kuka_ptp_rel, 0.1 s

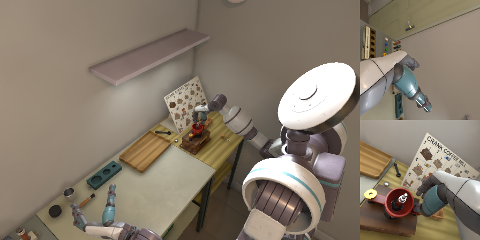R joints 32 27 0 109 20 -88 16, 692 -378 938, 0 0 -100, 99 -16 0, 26, tips 29 38 152, 34 85 155, 9 85 154. L joints 15 20 48 134 49 -66 97, 540 542 1252, 88 -47 11, -47 -80 36, 119, tips 21 14 152, 30 -130 154, 6 -130 154. Torso joints 530. Base. Camera 38 754 2001, 46 -63 -63, -79 -61 4

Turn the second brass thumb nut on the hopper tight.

R: PTP_REL {A1 0.23, A2 0.03, A3 0.00, A4 -0.25, A5 0.08, A6 0.02, A7 -0.08}
R: GRIP(27.7)
R: SET_thumb({thumb_x -1.9, thumb_y -1.3, thumb_z -0.1})
L: PTP_REL {A1 0.01, A2 -0.01, A3 -0.03, A4 0.08, A5 -0.06, A6 -0.03, A7 0.04}
